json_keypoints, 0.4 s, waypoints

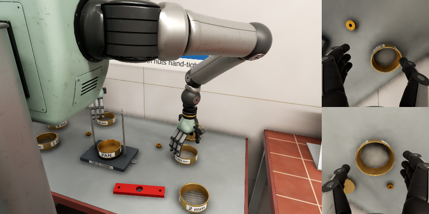R 472 -282 75, 0 0 -100, -82 57 0, 116, tips 0 -67 145, 23 66 147, 0 66 147, -23 66 147. L 581 244 101, -1 1 -100, 82 57 0, 109, tips 0 64 145, 23 -62 147, 0 -63 147, -23 -62 147. Base. Camera -329 -433 650, 85 29 -43, 33 -94 1
{"right": {"points": [472.2, -282.5, 194.6, 527.9, -320.8, 74.4, 416.8, -243.1, 74.7], "thumb": [0.0, -67.4, 145.1], "index": [23.0, 65.8, 146.6], "middle": [0.0, 65.8, 146.6], "ring": [-23.0, 65.8, 146.6]}, "left": {"points": [581.9, 242.7, 220.9, 633.7, 280.4, 100.8, 528.0, 206.8, 101.1], "thumb": [0.0, 64.0, 145.1], "index": [23.0, -62.0, 147.0], "middle": [0.0, -62.6, 146.6], "ring": [-23.0, -61.6, 147.0]}, "base": [0.0, 0.0, 0.000]}

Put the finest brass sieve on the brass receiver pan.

{"right": {"points": [473.4, -282.6, 158.7, 524.1, -317.2, 38.6, 423.1, -246.7, 38.8], "thumb": [0.0, -59.6, 145.1], "index": [23.0, 59.1, 146.6], "middle": [0.0, 59.1, 146.6], "ring": [-23.0, 59.1, 146.6]}, "left": {"points": [582.3, 242.4, 220.7, 634.0, 280.1, 100.6, 528.3, 206.6, 100.9], "thumb": [0.0, 63.9, 145.2], "index": [23.0, -61.5, 146.8], "middle": [0.0, -62.5, 146.5], "ring": [-23.0, -61.5, 146.9]}, "base": [0.1, 0.0, 0.000]}
